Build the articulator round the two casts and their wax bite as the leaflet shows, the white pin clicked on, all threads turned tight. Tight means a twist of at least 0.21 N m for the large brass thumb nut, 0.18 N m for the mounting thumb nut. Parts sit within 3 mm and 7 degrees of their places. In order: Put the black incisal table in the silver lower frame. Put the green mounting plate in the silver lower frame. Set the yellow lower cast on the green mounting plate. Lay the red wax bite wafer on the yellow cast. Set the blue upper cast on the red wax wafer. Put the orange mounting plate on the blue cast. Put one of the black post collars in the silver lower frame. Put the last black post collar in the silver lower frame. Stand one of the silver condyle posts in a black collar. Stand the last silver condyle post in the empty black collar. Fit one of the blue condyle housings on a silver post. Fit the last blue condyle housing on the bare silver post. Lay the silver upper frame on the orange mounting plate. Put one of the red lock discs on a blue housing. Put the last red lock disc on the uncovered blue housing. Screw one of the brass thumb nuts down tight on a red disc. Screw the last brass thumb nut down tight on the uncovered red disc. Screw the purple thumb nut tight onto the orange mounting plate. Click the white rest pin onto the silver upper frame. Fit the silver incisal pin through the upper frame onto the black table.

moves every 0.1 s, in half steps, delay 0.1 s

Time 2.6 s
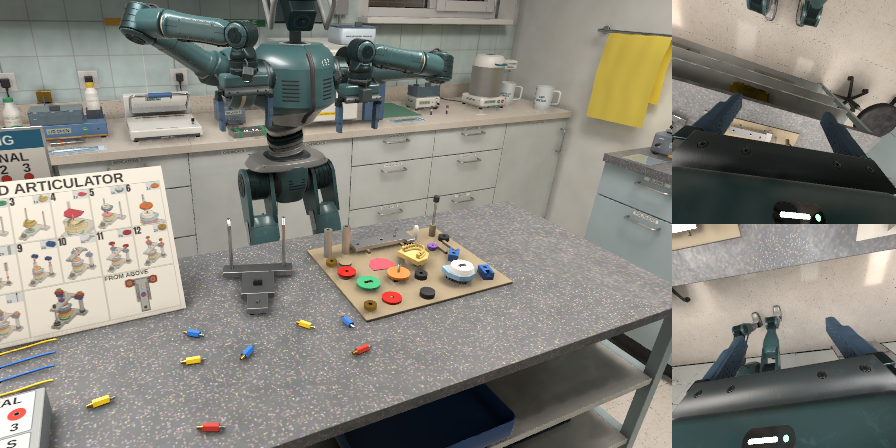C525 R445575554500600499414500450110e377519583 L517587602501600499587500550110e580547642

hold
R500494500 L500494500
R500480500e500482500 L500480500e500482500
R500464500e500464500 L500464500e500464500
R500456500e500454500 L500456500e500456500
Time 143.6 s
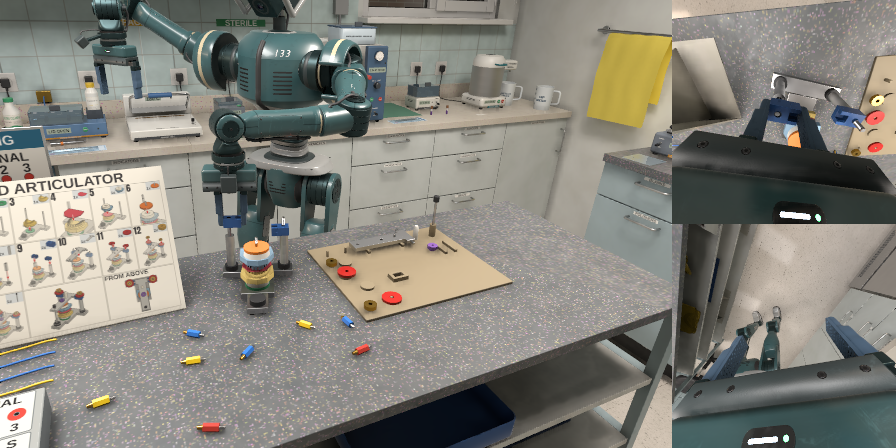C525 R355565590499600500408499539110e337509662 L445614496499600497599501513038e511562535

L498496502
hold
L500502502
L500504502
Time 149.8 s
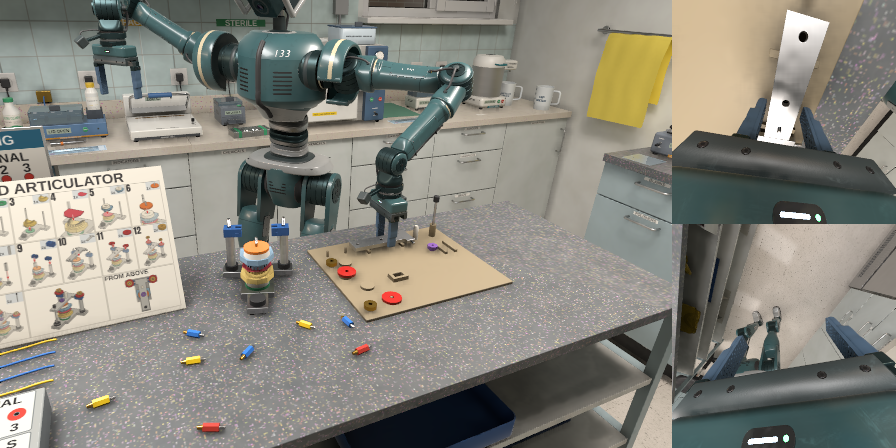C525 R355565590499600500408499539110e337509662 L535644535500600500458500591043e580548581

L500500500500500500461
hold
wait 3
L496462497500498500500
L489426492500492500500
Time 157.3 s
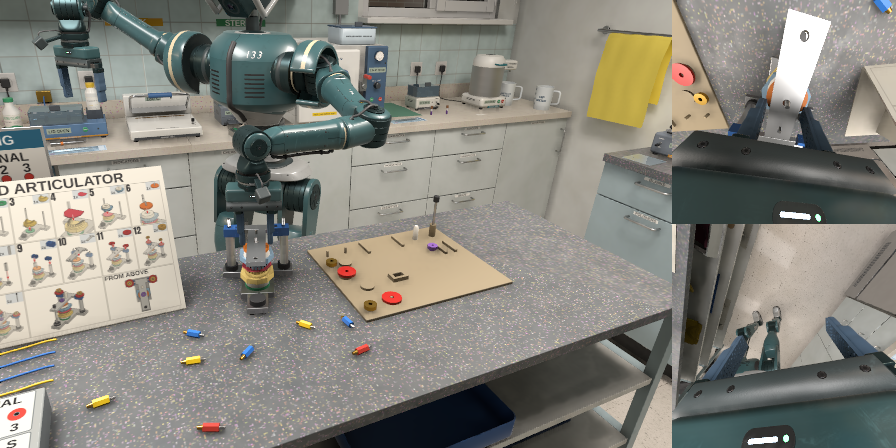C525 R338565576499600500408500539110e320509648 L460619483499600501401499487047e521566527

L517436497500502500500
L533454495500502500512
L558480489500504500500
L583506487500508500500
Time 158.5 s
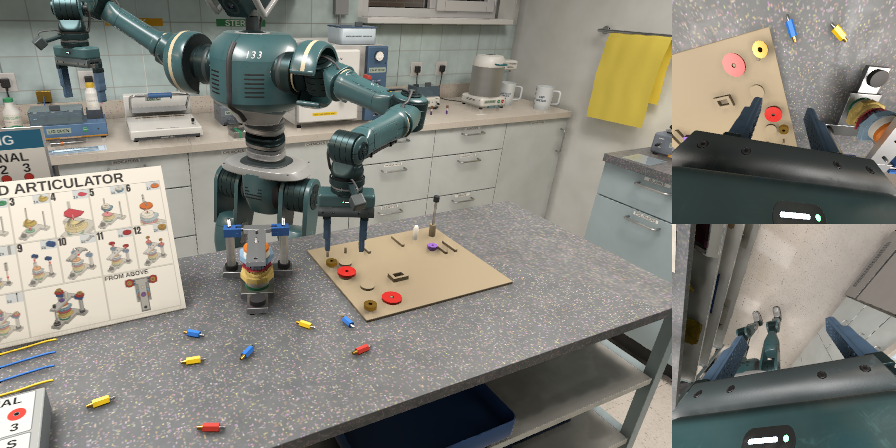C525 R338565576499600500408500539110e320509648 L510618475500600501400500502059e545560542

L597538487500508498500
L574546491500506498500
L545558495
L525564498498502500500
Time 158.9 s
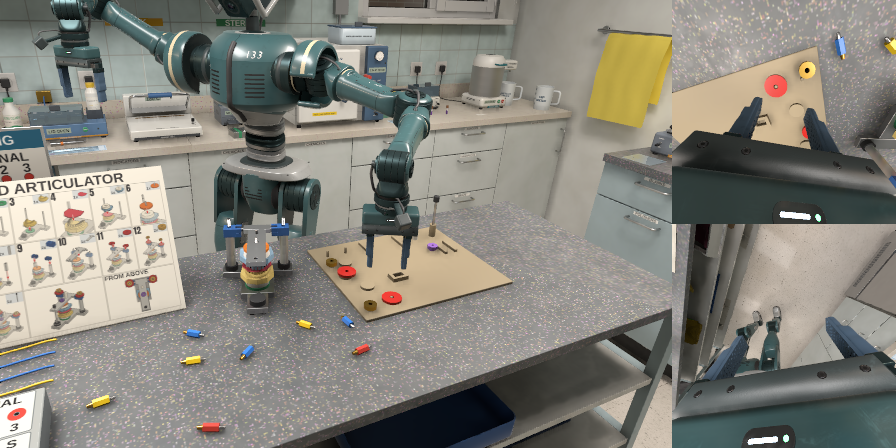C525 R338565576499600500408500539110e320509648 L532628472500600501400500508059e547561545

L508556499
L504540499
L500520500
hold
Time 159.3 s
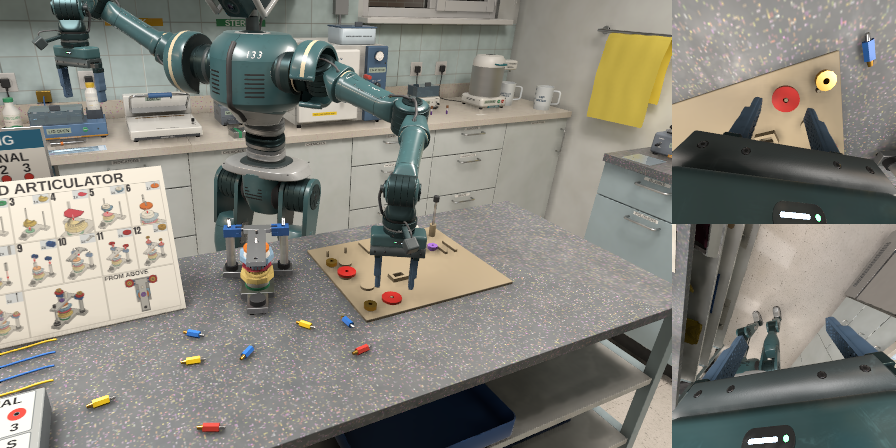C525 R338565576499600500408500539110e320509648 L534638472500600500400500508059e546564544

L500500500
hold
hold
hold
L496514497
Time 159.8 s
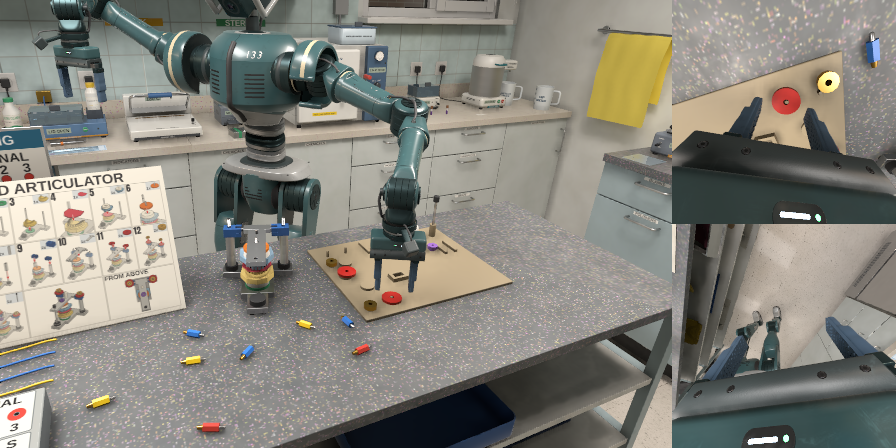C525 R338565576499600500408499539110e320509648 L534639472500600500400500508059e546564544

L494526497
L496530497
L500526500
L500516500
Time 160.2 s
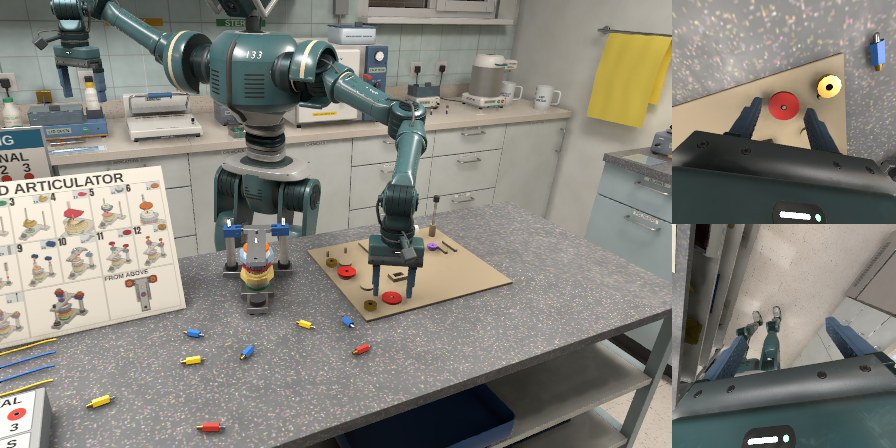C525 R338565576499600500408499539110e320509648 L533643471500600500400500508059e544566543

hold
hold
L500500500500500500460
L500500500500500500460
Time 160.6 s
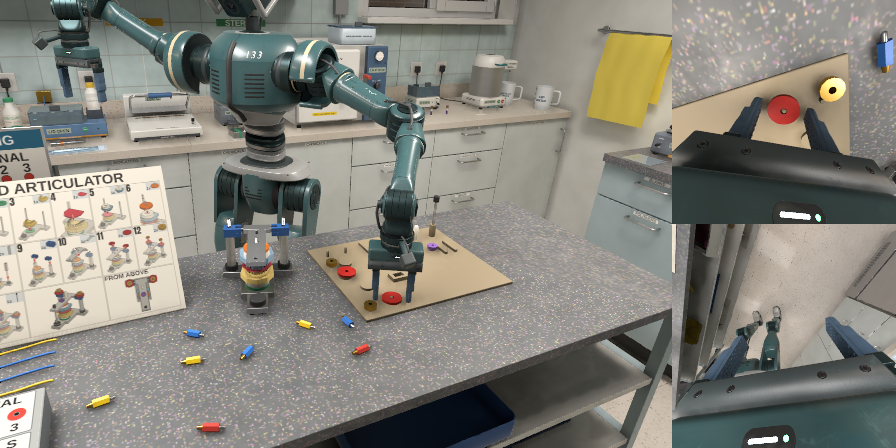C525 R338565576499600500408500539110e320509648 L533645471500600500400500509059e543567543

L500500500500500500460
L500500500500500500460
L500500500500500500490
L500500500500500500490
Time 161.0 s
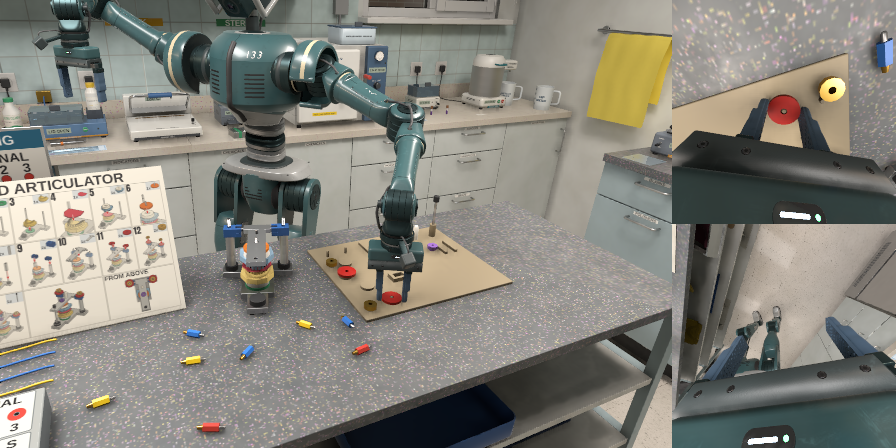C525 R338565576499600500408500539110e320509648 L533645471500600500400500509042e543567543

L500500500500500500490
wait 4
L498462500
L492426501
L473414506
L447424514502498500500
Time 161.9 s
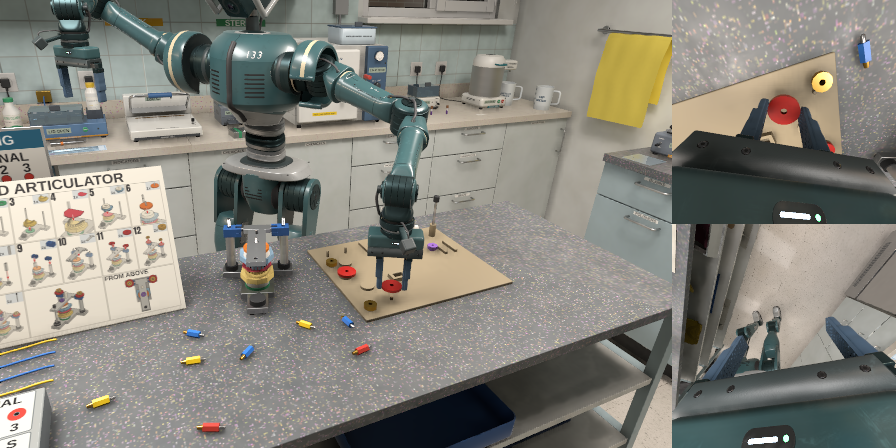C525 R338565576499600500408499539110e320509648 L532635472500600500400500509042e546564544

L416436521e504478499
L391444525500496500500e499482496
L378448530500496500500
L376448531502496500500
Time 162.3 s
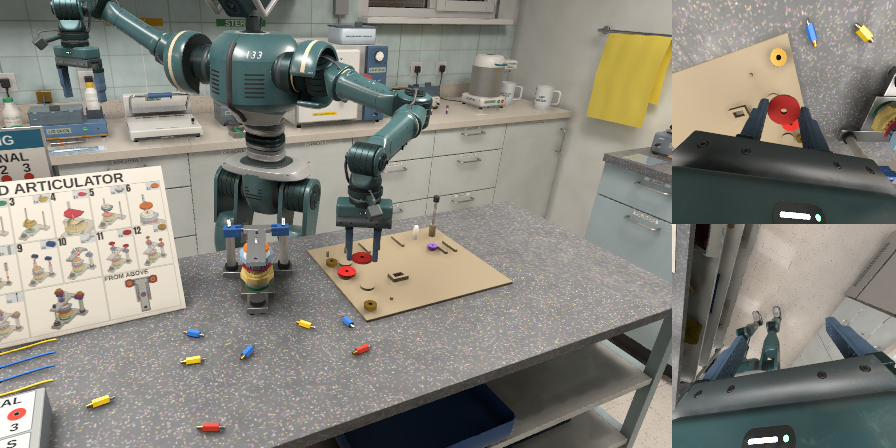C525 R338565576499600500408499539110e320509648 L513622476501600499400501506042e547559544

L375448533502496502500
L376448531
L376448531500496500500
L376448531500496500500
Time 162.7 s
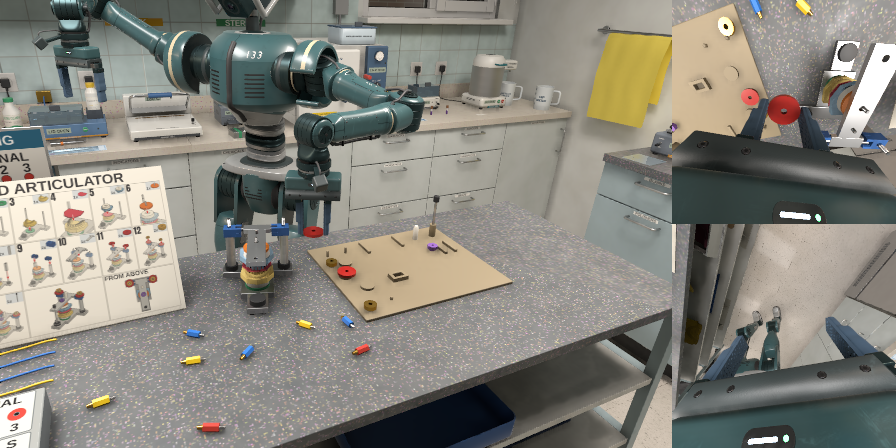C525 R338565576499600500408499539110e320509648 L487610484500600500400500504042e541560539

L376448531
L378448531502496502500e426492454
L386450531e424486458
L397458526500498500500
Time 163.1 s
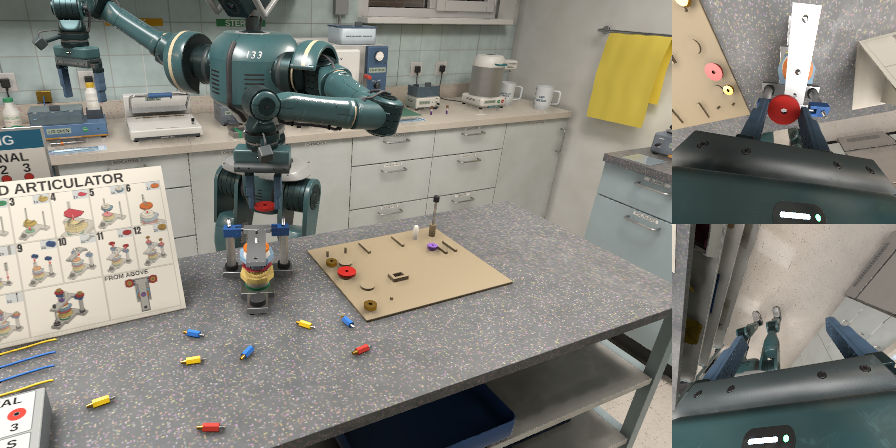C525 R338565576499600500408499539110e320509648 L461599491500600500400500501042e527559529

L414476521500498500500
L432498518
L458530512
L479556507
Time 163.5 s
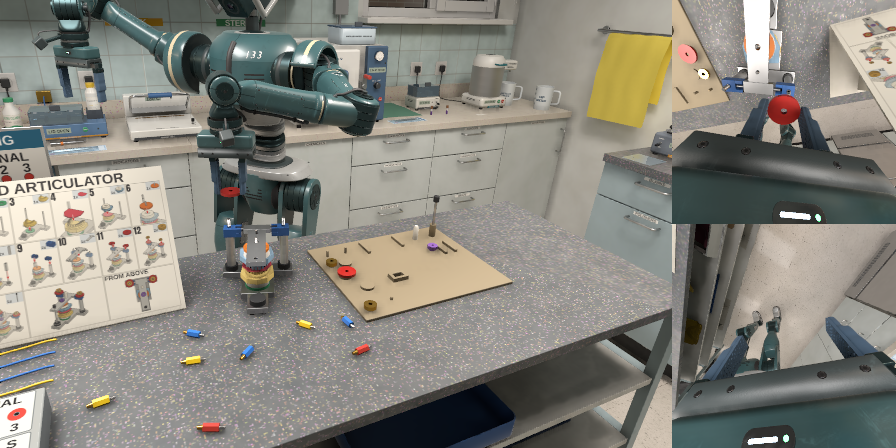C525 R338565576499600500408499539110e320509648 L444596495500600500400500500042e513558523

L493558503
L500544502
L502524500
hold
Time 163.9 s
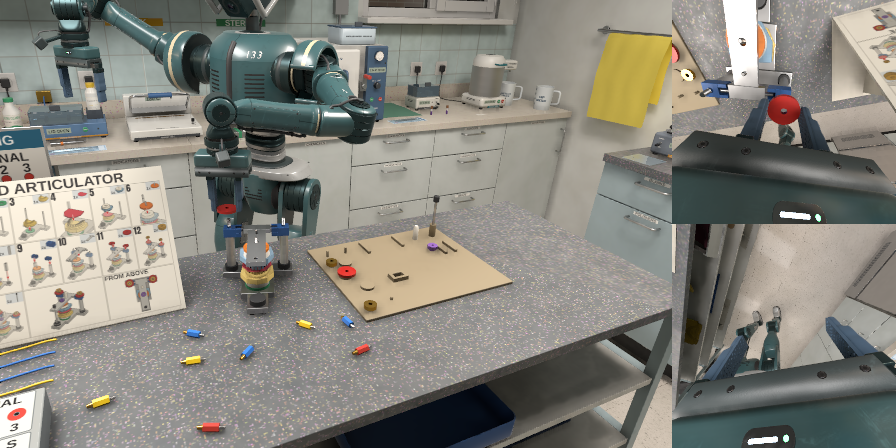C525 R338565576499600500408499539110e320509648 L443606496500600500400500500042e512562523

hold
L500498500500498500500
hold
hold
hold
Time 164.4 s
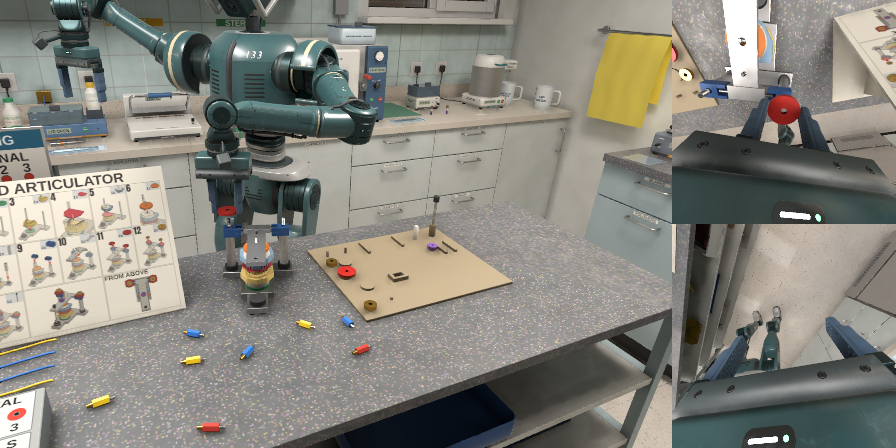C525 R338565576499600500408500539110e320509648 L443607496500600500400500499042e512563524

L500502500
L500506500
L502510498
L502512498
L502512500
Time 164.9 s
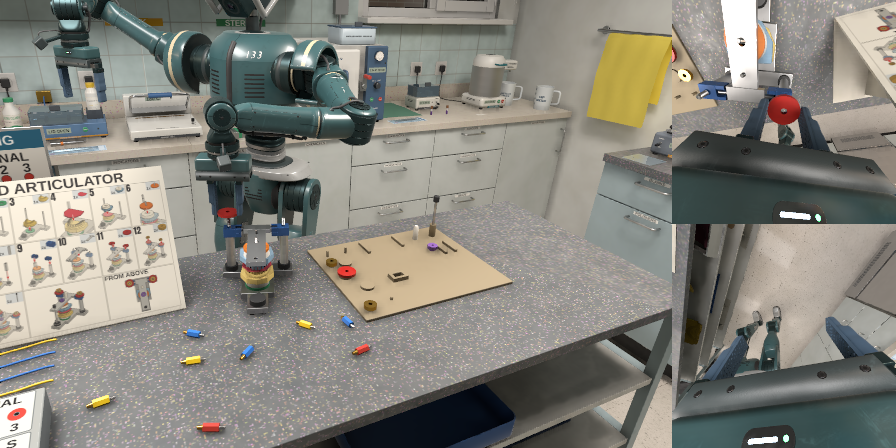C525 R338565576499600500408500539110e320509648 L443608496500600500400500499042e512563524

L500512500
L500510500
L500510500
L500510500
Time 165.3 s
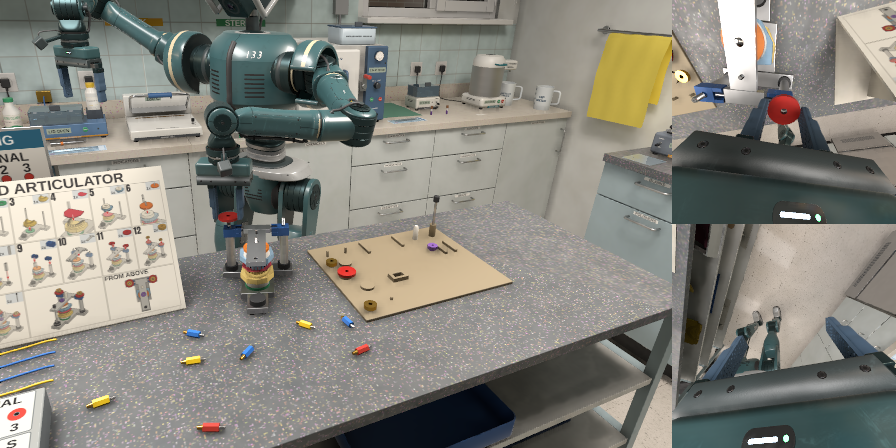C525 R338565576499600500408500539110e320509648 L443610496500600500400500499042e513564524

L500512500
L500510500
L500510500
L500510500
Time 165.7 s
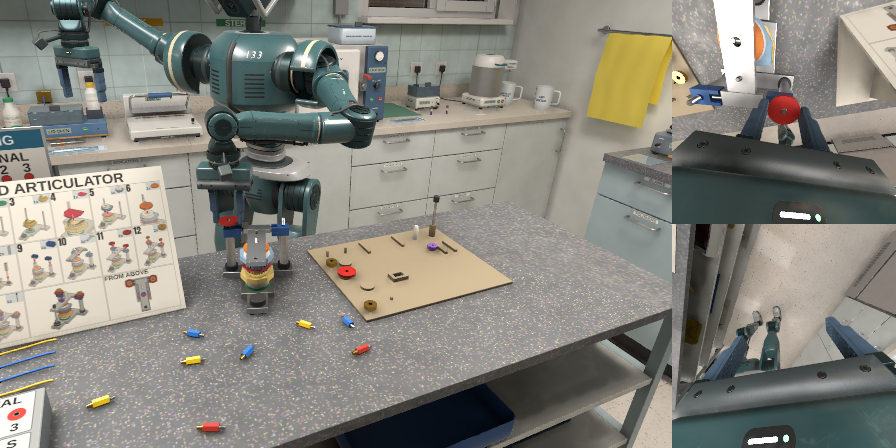C525 R338565576499600500408500539110e320509648 L443613496500600500400500499042e513565524

L500512500
L500512500
L500510500
L500508500
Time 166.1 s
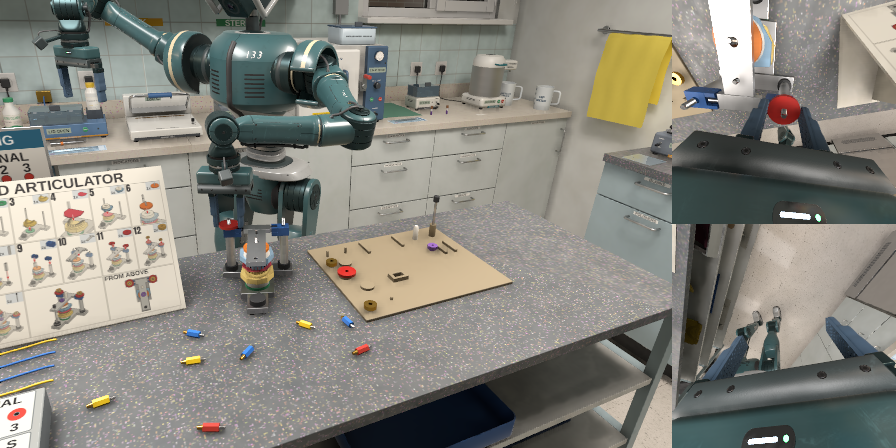C525 R338565576499600500408499539110e320509648 L443615495500600500400500499042e513566524

hold
hold
L500502500500500500513
hold
hold
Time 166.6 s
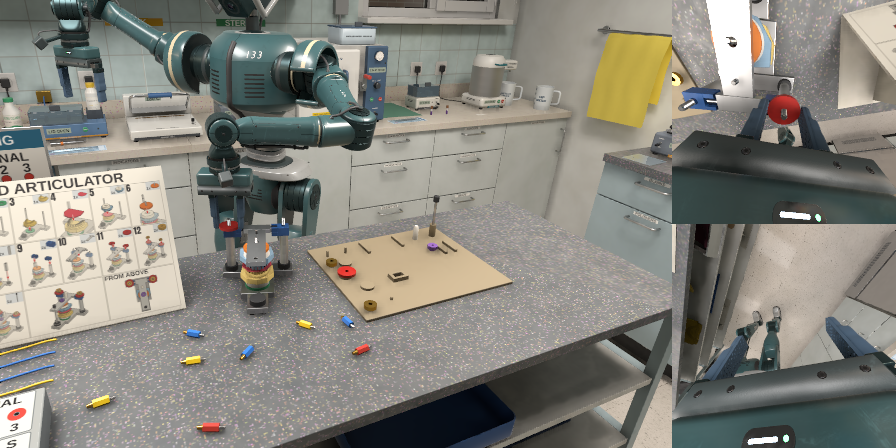C525 R338565576499600500408500539110e320509648 L443616495500600500400500499046e513567524

hold
hold
hold
hold
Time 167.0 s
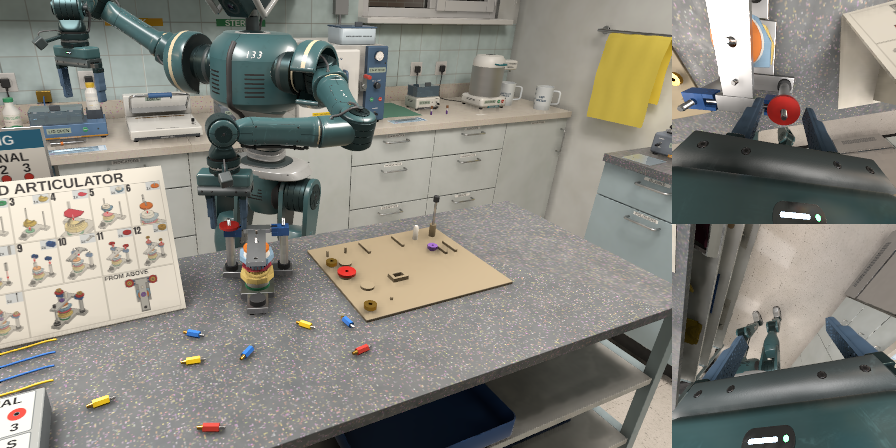C525 R338565576499600500408500539110e320509648 L443616495500600500400500499055e513567524

L502466500
L506436501500502500500
L522434499
L545452499500504500500
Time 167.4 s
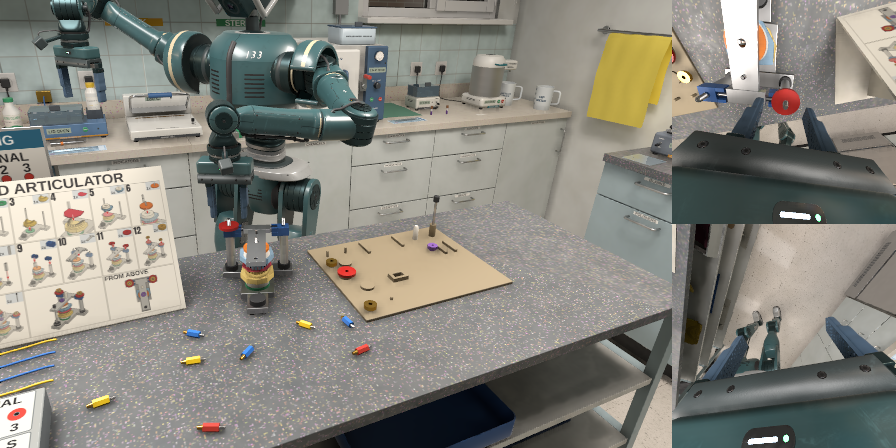C525 R337565576499600500408500539110e320509648 L445606496500600500400500500055e514563524

L575474500500508500500
L601492500500510500500
L619504500500512500500
L628510500500512500500
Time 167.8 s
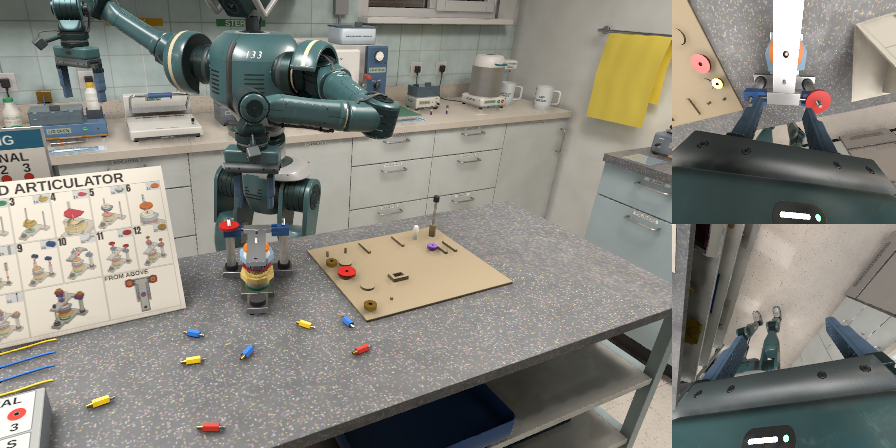C525 R338565576499600500408500539110e320509648 L461603495500600499400500506055e526561528

L629520502502512498500
L625534501502512498500
L619552500500512500500
L611566499500512500500
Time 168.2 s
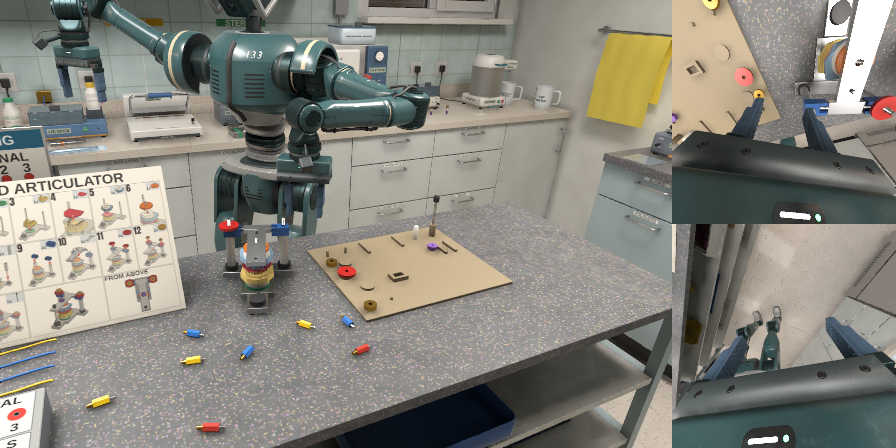C525 R338565576499600500408500539110e320509648 L488609495500600500401500515055e545558541

L595576501500510498500
L579580500500508498500
L551582500
L526576500
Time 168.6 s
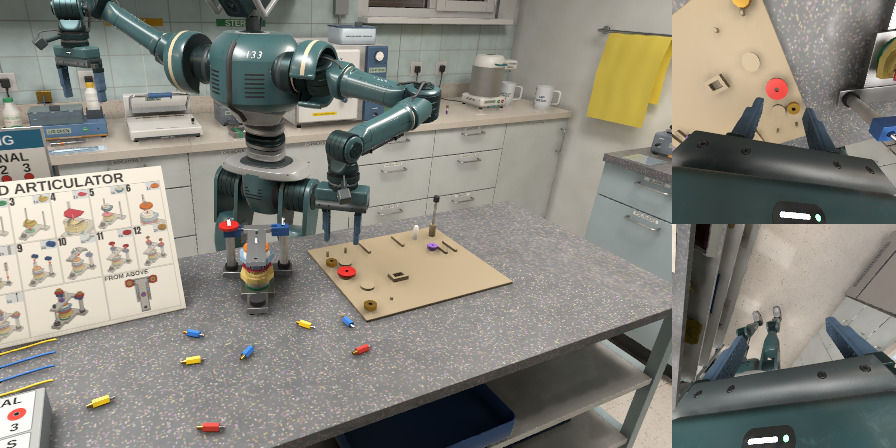C525 R338565576499600500408500539110e320509649 L507625495500600500402500521055e554556552

L510562502
L502542500498500500500
L498522500
hold
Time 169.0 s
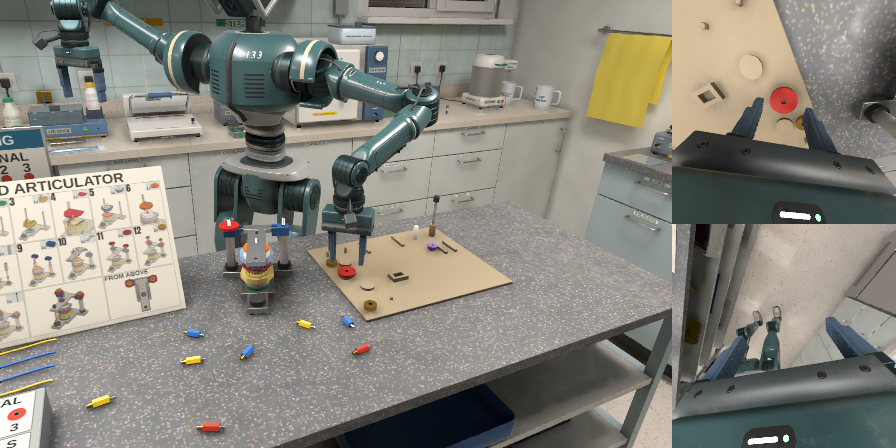C525 R338565576499600500408500539110e320509648 L509637495500600500402500522055e554559552

L500500500
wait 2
L500514500
L502528500
L502534502502500500500
